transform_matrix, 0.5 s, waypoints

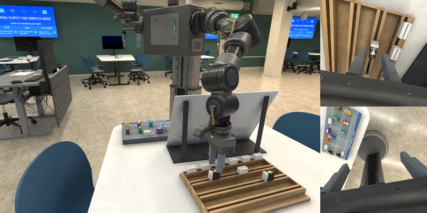R 300 -99 455, 0 0 -100, 0 -100 0, 110. L 531 568 89, 1 0 -100, -54 -84 0, 36. Base. Camera 1064 794 479, -71 -63 -32, -66 75 0
right matrix: 1.000 -0.001 -0.002 0.300 -0.001 -1.000 0.000 -0.099 -0.002 0.000 -1.000 0.455; gripper: 0.110
left matrix: 0.845 -0.535 0.006 0.531 -0.535 -0.845 0.000 0.568 0.005 -0.003 -1.000 0.089; gripper: 0.036
base: 0.000 0.000 0.000

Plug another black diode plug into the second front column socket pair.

right matrix: 1.000 -0.001 -0.001 0.301 -0.001 -1.000 0.000 -0.099 -0.001 0.000 -1.000 0.455
left matrix: 0.849 -0.528 0.005 0.533 -0.528 -0.849 0.000 0.567 0.004 -0.002 -1.000 0.051
